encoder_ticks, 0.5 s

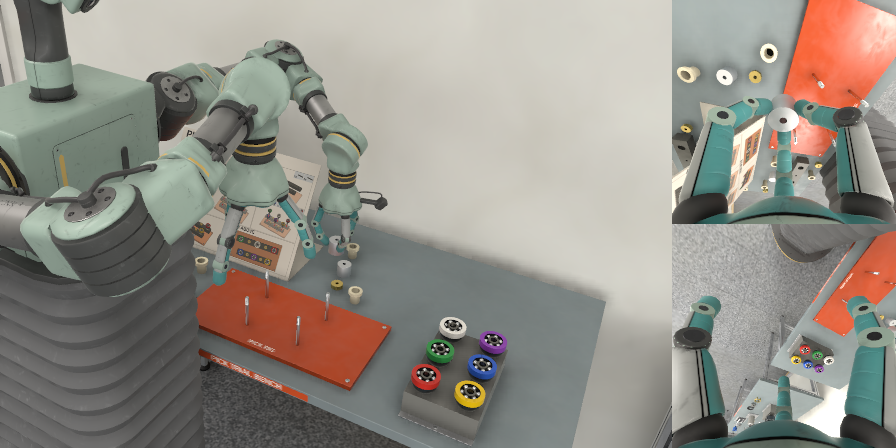R joints 103 11 -75 106 -119 129 143, 383 15 445, 0 0 -100, 0 100 0, 142, tips 0 -82 147, 71 41 147, -71 41 147. L joints 51 91 -72 122 -126 85 -36, 302 467 184, 0 0 -100, 71 -70 0, 30, tips 0 22 146, 21 -12 146, -20 -11 146. Torso joints 496. Base. Camera 830 -643 971, -37 77 -52, 88 47 6
3220,2173,1200,3257,695,3520,3670,142,0,-82,147,71,41,147,-71,41,147,2627,3084,1228,3438,615,3018,1637,30,0,22,146,21,-12,146,-20,-11,146,496,0,0,2048

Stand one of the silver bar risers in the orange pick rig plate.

3220,2171,1201,3258,695,3521,3673,142,0,-82,147,71,41,147,-71,41,147,2624,2966,1245,3484,520,3108,1750,15,0,13,143,8,-4,140,-8,-5,141,496,0,0,2048
